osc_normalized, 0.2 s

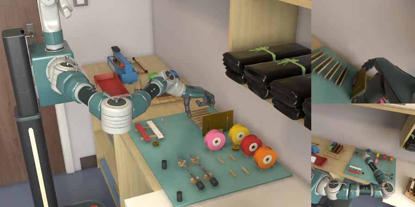R 563 -260 122, 29 0 -96, 96 -1 29, 83, tips 15 -2 124, 24 96 126, 7 95 125, -10 40 66, -22 39 60. Base. Camera -56 -1569 833, 28 86 -43, 94 -33 -4

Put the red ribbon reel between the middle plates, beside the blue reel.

[0.094, -0.282, 0.004, -0.001, 0.023, -0.003, -0.72, 0.000, 0.000, 0.000, 0.000, 0.000, 0.000, 0.000, 0.000, 0.000, 0.000, 0.000, 0.000, 0.000, 0.000, 0.000, 0.000, 0.000, 0.000]
